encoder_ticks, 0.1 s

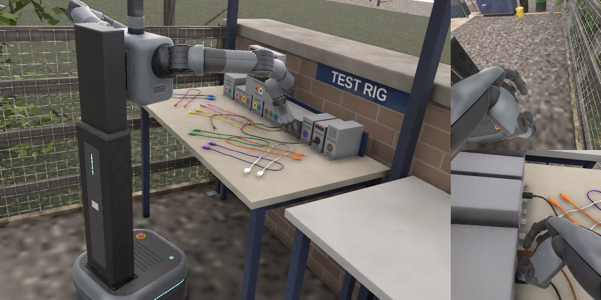R joints 76 63 -95 70 -107 73 -12, 635 -389 881, 52 -2 -85, -56 -76 -32, 7, tips 17 30 108, 25 63 109, 6 44 75, -13 40 67. L joints 55 111 -75 120 -84 102 44, 280 440 989, 5 47 -88, 97 19 15, 19, tips 17 -22 108, 26 -70 109, 6 -44 75, -13 -40 67. Torso joints 676. Base. Camera -948 -1326 1568, 70 59 -41, 67 -74 7
2909,2768,968,2843,830,2884,1911,7,17,30,108,25,63,109,6,44,75,-13,40,67,2674,3306,1196,3410,1093,3207,2550,19,17,-22,108,26,-70,109,6,-44,75,-13,-40,67,676,0,0,2048

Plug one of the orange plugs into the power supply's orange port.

2913,2777,969,2858,830,2889,1916,7,18,30,108,25,63,109,6,44,75,-13,40,67,2674,3307,1196,3410,1093,3206,2550,19,18,-22,108,27,-70,109,6,-43,75,-13,-40,67,676,0,0,2048
